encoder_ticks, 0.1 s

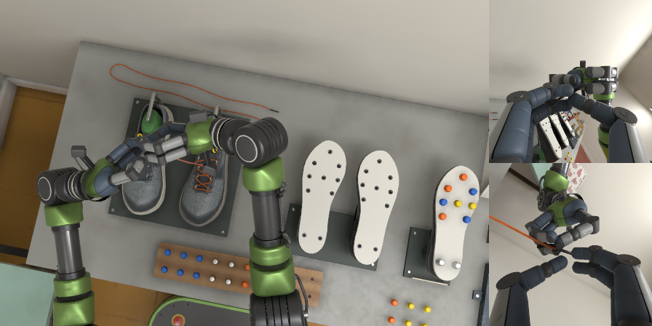R joints -17 41 78 47 -89 -99, 619 169 435, -33 94 -11, -59 -12 80, 5, tips 0 -13 130, 12 10 131, -12 9 131. L joints 16 11 92 130 -89 50, 616 160 409, 63 -75 19, -59 -31 75, 0, tips 0 5 129, 12 -5 131, -12 -3 130. Torso joints 674. Base. Camera 489 -66 1452, 13 4 -99, 19 -98 -1
1857,2520,2937,2577,1033,917,5,0,-13,130,12,10,131,-12,9,131,2234,2174,3092,3523,1041,2618,0,0,5,129,12,-5,131,-12,-3,130,674,0,0,2048

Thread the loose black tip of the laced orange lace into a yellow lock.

1884,2517,2944,2580,1018,909,5,0,-12,130,12,10,131,-12,9,131,2251,2217,3069,3424,1006,2641,0,0,4,127,12,-2,129,-12,-2,130,674,0,0,2048
